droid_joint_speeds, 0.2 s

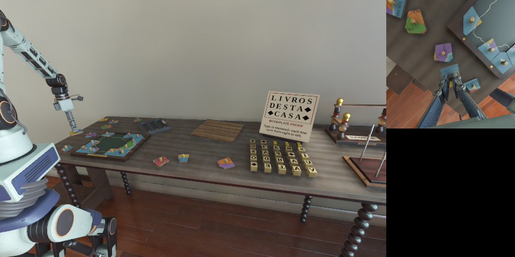R joints -15 32 -12 111 10 37 49, 489 42 84, 1 0 -100, -79 -62 -1, 11. Torso joints 337. Base. Camera -556 -602 488, 91 -5 -42, -9 -99 -7

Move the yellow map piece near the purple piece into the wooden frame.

[0.42, -0.08, 0.30, 0.10, -0.21, -0.07, -1.13, 0.95, 0.000, 0.000, 0.000, 0.00]
